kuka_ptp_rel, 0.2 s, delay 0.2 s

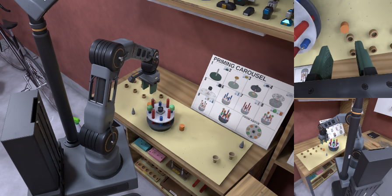R joints -47 15 109 0 57 18, 343 304 142, -1 -1 -100, -48 87 0, 42. Torso joints 531. Base. Camera 79 -675 922, 19 74 -64, 97 -26 -2

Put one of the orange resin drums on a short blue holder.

PTP_REL {A1 -0.11, A2 2.41, A3 1.36, A4 -0.14, A5 -4.05, A6 0.16}
